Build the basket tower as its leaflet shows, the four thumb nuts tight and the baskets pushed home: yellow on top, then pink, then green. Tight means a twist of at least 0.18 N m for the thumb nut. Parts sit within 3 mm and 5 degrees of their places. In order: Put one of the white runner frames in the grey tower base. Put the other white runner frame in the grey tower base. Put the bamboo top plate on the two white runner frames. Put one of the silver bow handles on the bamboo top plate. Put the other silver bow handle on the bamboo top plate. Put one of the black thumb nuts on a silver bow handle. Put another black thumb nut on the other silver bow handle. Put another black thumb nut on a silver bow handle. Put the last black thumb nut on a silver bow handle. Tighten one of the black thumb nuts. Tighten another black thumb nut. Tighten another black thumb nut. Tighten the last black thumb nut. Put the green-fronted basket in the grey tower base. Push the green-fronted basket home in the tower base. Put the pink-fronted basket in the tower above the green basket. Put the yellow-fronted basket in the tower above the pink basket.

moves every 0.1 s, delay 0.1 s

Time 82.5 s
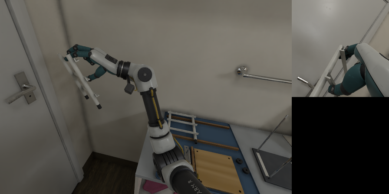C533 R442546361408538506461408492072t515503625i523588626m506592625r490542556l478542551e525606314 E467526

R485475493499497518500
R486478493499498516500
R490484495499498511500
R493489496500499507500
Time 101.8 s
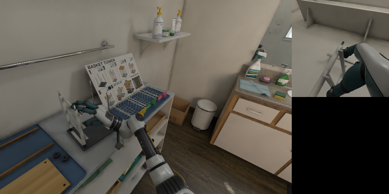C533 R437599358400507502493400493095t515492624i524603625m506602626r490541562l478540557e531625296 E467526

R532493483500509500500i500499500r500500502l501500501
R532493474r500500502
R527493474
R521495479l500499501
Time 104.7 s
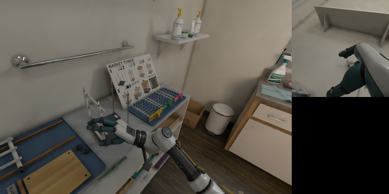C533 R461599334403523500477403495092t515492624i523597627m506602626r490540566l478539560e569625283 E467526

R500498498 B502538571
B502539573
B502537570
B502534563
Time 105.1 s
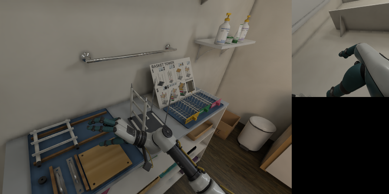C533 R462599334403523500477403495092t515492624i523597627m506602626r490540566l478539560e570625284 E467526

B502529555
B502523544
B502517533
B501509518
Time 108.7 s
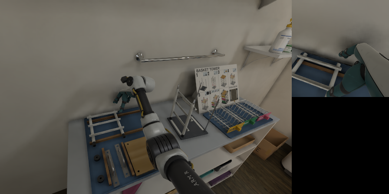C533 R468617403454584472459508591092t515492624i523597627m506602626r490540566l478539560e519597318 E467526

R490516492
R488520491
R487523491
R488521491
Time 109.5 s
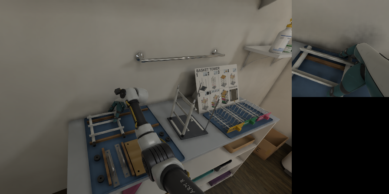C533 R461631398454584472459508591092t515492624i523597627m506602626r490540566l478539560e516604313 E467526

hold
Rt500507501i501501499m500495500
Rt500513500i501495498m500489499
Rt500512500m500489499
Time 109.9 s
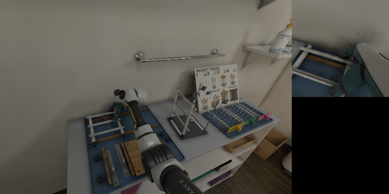C533 R461632398454584472459508591087t515496625i523596627m506599626r490540566l478539560e516604313 E467526

Rt500510500m500488500
Rt500496500i500508499m500487500
Rt501505500i499498501m500499500
Rt501517500i499490501m500496500r500501498l501501498
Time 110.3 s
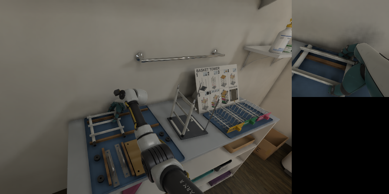C533 R461632398454584472459508591078t515500624i524598625m506588625r490540566l478539560e516604313 E467526

Rt501530498i499482501m500494499r500500497
Rt501530497i499485500m499488498r500500497l501501497
Rm500488498r500500497
Ri499484500r500500497l501500498
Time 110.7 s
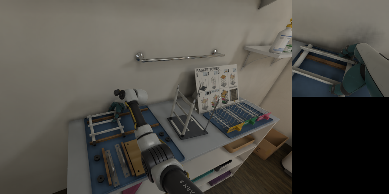C533 R461632398454584472459508591071t515505624i524594625m506589625r490540563l479540557e516604313 E467526

Rr500500497l500500498
Ri499483501r500500497l500500498
hold
Rr500501497l500501498
hold
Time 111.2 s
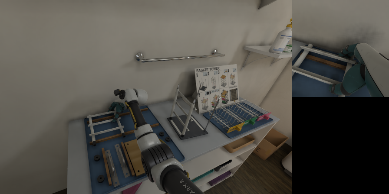C533 R461632398454584472459508591071t515505624i524594625m506588625r490540559l479540554e516604313 E467526

R500495499
R500491499r500501499l500501498
R500484499
R500476498
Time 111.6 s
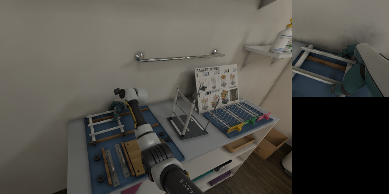C533 R461630398454584472459508591071t515505624i524594625m507588625r490541557l478541552e516604313 E467526

R500467498r499501499
R500462497
R501462495502501500500
R503464491504503500500t503527497i499482500m499490499r500501499
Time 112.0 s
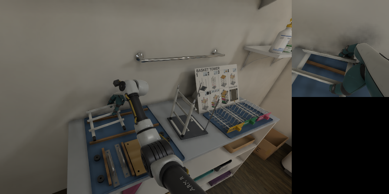C533 R461618397454585473460508591070t514505624i523595625m507587624r490542556l478542551e515601315 E467526

R508471487506505500500
R513477485507508500500
R520483485508511500500
R526486486509513501500
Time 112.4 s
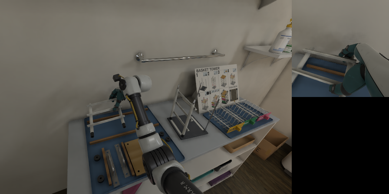C533 R465607393452587485468499595070t514505624i523594625m506587625r490543556l478542551e517606312 E467526

R531489488510514502500
R534491490510515502500
R537491491510515502500
R538491491510515503500
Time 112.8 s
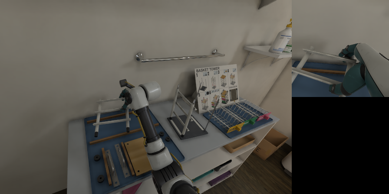C533 R478603390450586508489484598070t514505624i523594625m506587625r490543556l478542551e526617305 E467526

R538490491511514503500
R537488490512513503500
R535487490512512503500
R531487489512510503500
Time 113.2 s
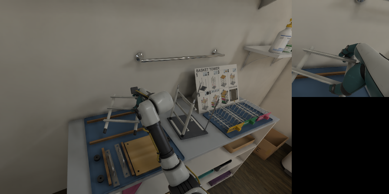C533 R494599387450581532510468594070t514505624i523594625m506587625r490543556l478542551e541624298 E467526

R523488491510507502500
R515491493507504501500
R508494495504502501500
hold
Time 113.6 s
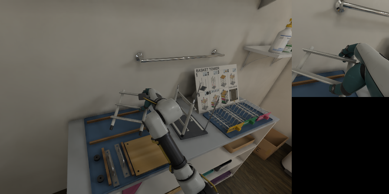C533 R502596385452575546519457588070t514505624i523594625m506587625r490543556l478542551e553626293 E467526

R500497498501500500500
hold
hold
R500497499
R500493499e502495501
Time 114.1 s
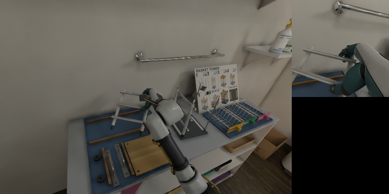C533 R503595385452574547519456588070t514505624i523594625m506587625r490543556l478542551e555626292 E467526

R500486498e501489500
R499479498e499482498
R499474498e498477497
R500470498e498474498
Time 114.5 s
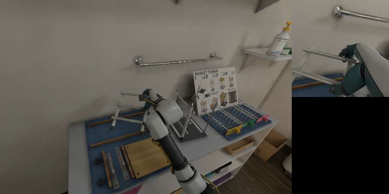C532 R501595387452574547519456588070t514505624i523594625m506587625r490543556l478542551e553627294 E467526

R500470498e498473499
R499474499e499475497
R499476499500500501500e499476497
R500477499e500477496
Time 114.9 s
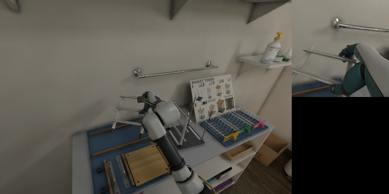C530 R498595391452574547519456588070t514505624i523594625m506587625r490543556l478542551e548628298 E467526

R500478499e500477496
R499476499e499476497
R499476498e499476497
R499476498e500476498
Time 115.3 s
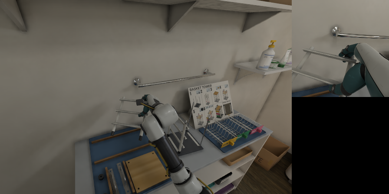C529 R496596394451573547519456588070t514505624i523594625m506587625r490543556l478542551e545628300 E467526

R500478498e501477498
R500478499e501477498
R499478499500500500500e501477498
R499481499e501478496
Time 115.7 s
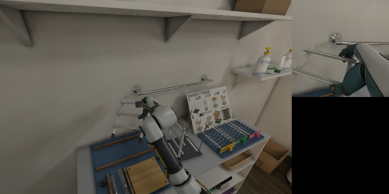C527 R495597397451574547519456588070t514505624i523594625m506587625r490543556l478542551e543629301 E467526

R499487498e503481494
hold
hold
R500499499
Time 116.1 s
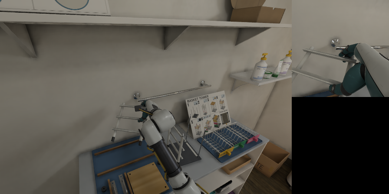C527 R494600398451574547519456588070t514505624i523594625m506587625r490543556l478542551e541629301 E467526

R500496499500500500500
hold
hold
R501493497502501500500
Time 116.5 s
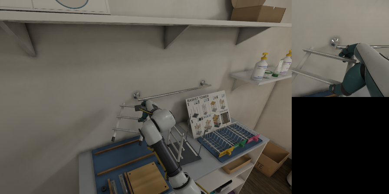C527 R494600398452574547519456588070t514505624i523594625m506587625r490543556l478542551e541629301 E467526

R504489495504502499500
R510483493508503498500
R516478492511505497500
R523475492513508496500
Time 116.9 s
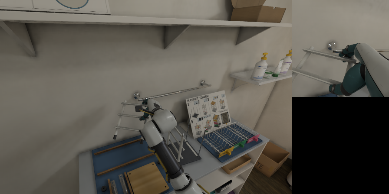C527 R497595397455571554521449584070t514505624i523594625m506587625r490543556l478542551e543629300 E467526

R529474493513510495500
R533477496512512494500
R535479498511514494500
R536482500510514494500
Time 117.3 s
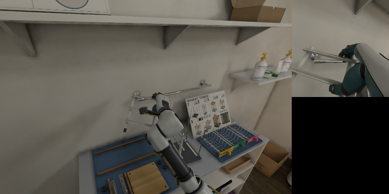C527 R510586396470563572528434570070t514505624i523594625m506586625r490543556l478542551e552628298 E467526

R536484502509515494500
R537485503509515493500
R536486503509515493500
R536487503509515493500
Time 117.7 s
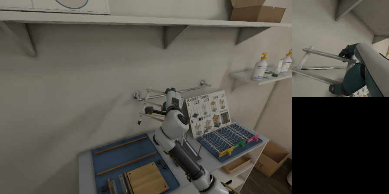C527 R526580397491555583534423554070t514505624i523594625m506586625r490543556l478542551e563624298 E467526

R536487503509515493500
R536488502510515492500
R535488502510515492500
R534489502510514492500
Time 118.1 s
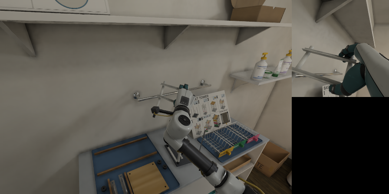C527 R542575399515543589534413536070t514505624i523594625m506586625r490543556l478542551e575616298 E467526

R534490502510513491500
R534493502510513490500
R534495502509513490500t504527498i500482501m499491499
R535499502508512489500
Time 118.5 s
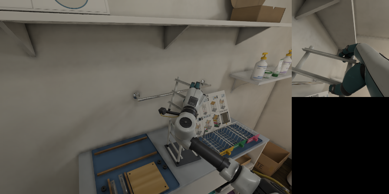C527 R557572400536527589527405517070t514505624i523594625m506586625r490543556l478542551e585607298 E467526

R535503501507511488500
R534507500506511489500
R530508500504509490500t502528497m499493499
R522508500502507493500
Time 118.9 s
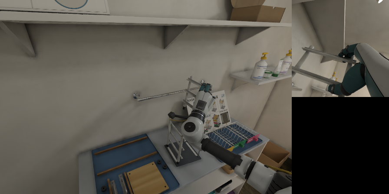C527 R572574401553512584514401505070t516504624i524593625m506585625r490543556l478542551e593598297 E467526

R514505499501505495500
R506502499
R501499499
Rt501528497
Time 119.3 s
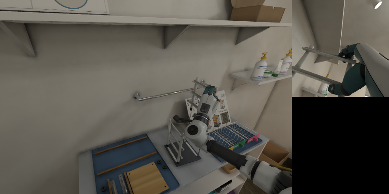C527 R578576401558507581508400503070t516504624i524594625m506586625r490543556l478542551e595595296 E467526

hold
hold
hold
hold
R498499500
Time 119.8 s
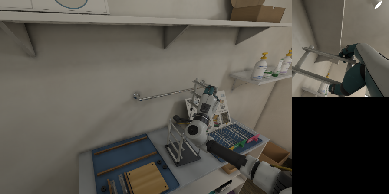C527 R578576401558507581508400504070t515504624i524594625m506586625r490543556l478542551e595595296 E467526

hold
hold
Rt501528497m500492499
hold
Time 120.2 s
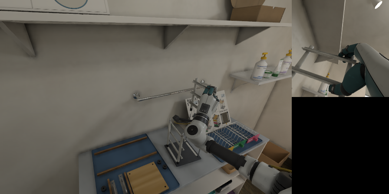C527 R578576401558507581508400504070t515504624i524594625m506586625r490543556l478542551e595596296 E467526

hold
R499500499
R499502499
R499505499500501500500
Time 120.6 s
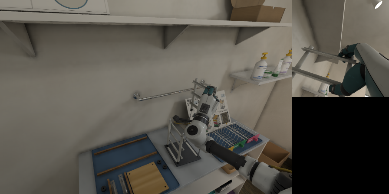C527 R578577401558507581508400504070t515504624i524594625m506586625r490543556l478542551e594596296 E467526

R499507499
R499507499500501500500
R499505500
hold
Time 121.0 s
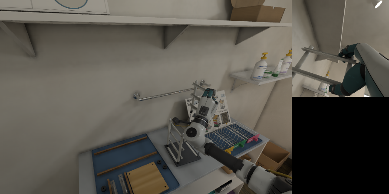C527 R578580401559508581508400504070t514504624i524594625m506586625r490543556l478542551e593600295 E467526

R499499499
hold
hold
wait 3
R499499499500501501500
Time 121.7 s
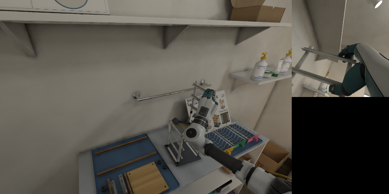C527 R578580401559508581508400504070t514504624i524594625m506586625r490543556l478542551e592601295 E467526

hold
R499500499
R499501499
R499503499
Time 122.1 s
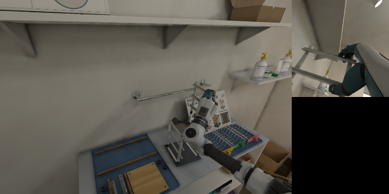C527 R578581401559509580509400504070t514504624i524594625m506586625r490543556l478542551e592602295 E467526

R499503500
R499504500501500500500
R499505499
R499504499
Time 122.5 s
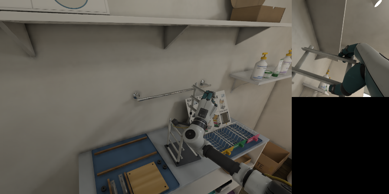C527 R578583401559508580509400503070t515505624i524594625m506586625r490543556l478542551e590604294 E467526

R499503499
R499504499
R499505499t503527497i498482500
R499504499
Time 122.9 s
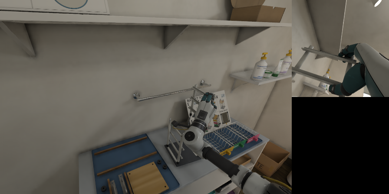C527 R578586401559508580509400503070t515504624i524594625m506586625r490543556l478542551e589606294 E467526

R499504499
R499504499
R499504499
R499504499
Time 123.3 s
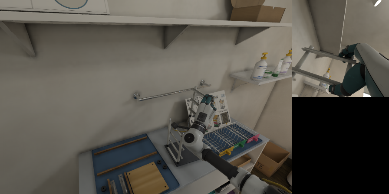C527 R578588401559508580509400503070t515504624i523593625m506586625r490543556l478542551e588607293 E467526

R499504499
R499504499
R499504499
R499504499
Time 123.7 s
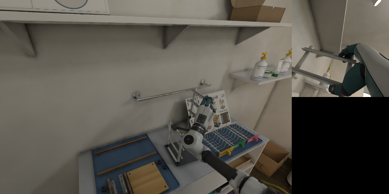C527 R578591401559508580509400503070t515504624i523593625m506586625r490543556l478542551e587609293 E467526

R499503499
R499502499
hold
hold
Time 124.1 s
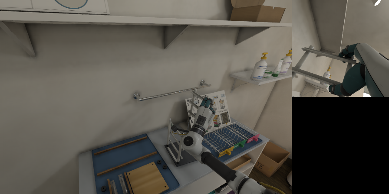C527 R578593401559508580509400503070t515504624i523593625m506586625r490543556l478542551e587610292 E467526

hold
R499503499
R499509499
R499519499
R499526499
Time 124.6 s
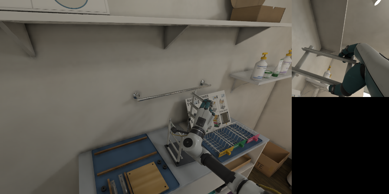C527 R578596401559508580509400503070t515504624i523593625m506586625r490543556l478542551e586612292 E467526

R499531499
R499533499t502528498
R499534499
R499533499
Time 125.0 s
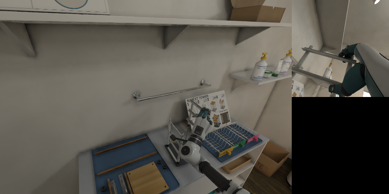C527 R578609401559508580509400503070t515504624i523593625m506585625r490543556l478542551e580618290 E467526

R499533499499499500500
R499533499
R499534499
R499533499
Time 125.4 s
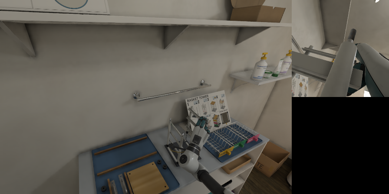C527 R578624401559508580509400504070t515504624i523593625m506585625r490543556l478542551e574623289 E467526

R499530499
R499529499
R499523499
R499517499
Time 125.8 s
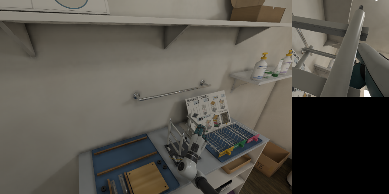C527 R578637401559508580509400504070t515504624i523593625m506585625r490543556l478542551e566627290 E467526

R499509499
R499504499
R500501498
hold
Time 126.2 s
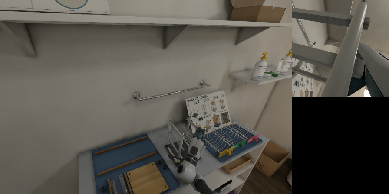C527 R578641401559508580509400504070t515504624i523593625m506585625r490543556l478542551e563628292 E467526

hold
R499498499
Rt501529497m500493499
hold
Rt500514500i500491501m500496500
Rt501500500i500499500m500499500
Rt500498500i500502500m500502500
Rt500496500i500504500m500504500
Rt500490500i500510500m500513500r500499502l500499501
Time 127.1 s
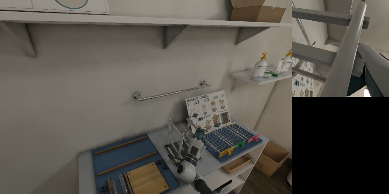C527 R578642401559508580509400504074t515501624i523595625m506587625r490543556l478542551e563628292 E467526

Rt500489500i500508500m500518500r500497503l501497503
Rt500493500i500503500m500517499r500498506l500499504
Rt500499500i500498501m500505500r500499504l501499503
R498498497m500498500r500500503l500501504
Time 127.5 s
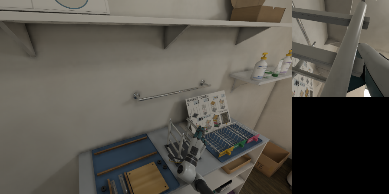C527 R578642401559508580509400504096t515491624i524603625m506605625r490540560l478540554e563628292 E467526

R495498493r500500502l501499504
R491497488r500500502l501499504
R488496482m500499500r500500502
R489495477r500500502
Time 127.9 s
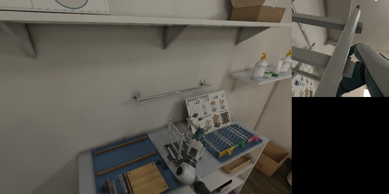C527 R576641398559509580509400504094t515492624i523600626m506602625r490540563l479539559e564629289 E467526

R494495473r500500502
R501494468r500500502
R508493463
R510494465
